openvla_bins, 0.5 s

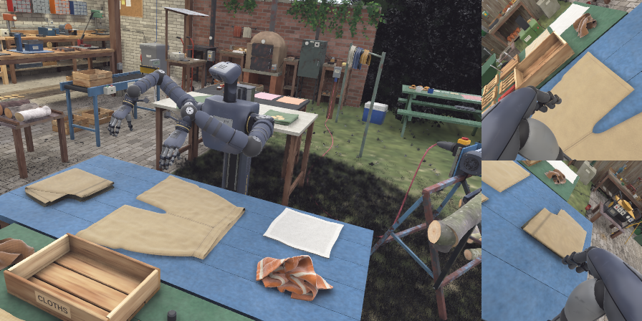R -623 -154 1875, -8 92 38, -45 31 -84, 96, tips 15 -12 123, 21 106 124, 4 106 125, -13 107 122, -28 104 102. L -297 4 1499, -9 92 38, 45 -31 84, 96, tips 15 12 123, 21 -106 124, 4 -106 125, -13 -107 122, -28 -104 102. Base. Camera 1621, 9 -92 -38

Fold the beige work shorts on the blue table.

127 127 130 128 128 128 255 128 128 128 128 128 128 128 128 128 128 128 128 128 128 128 126 128 128 128 128 128 255 128 128 128 128 128 128 128 128 128 128 128 128 128 128 128 131 128 139
